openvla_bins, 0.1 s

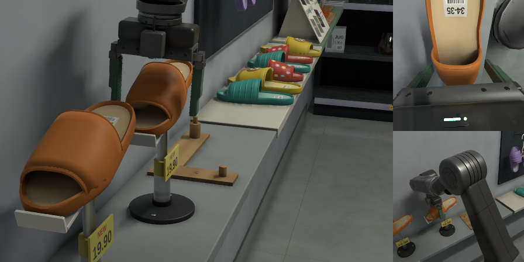R -63 -43 987, -8 94 32, 98 13 -15, 110. Camera 464, 2 -95 -31

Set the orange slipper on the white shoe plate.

128 125 128 128 128 128 255
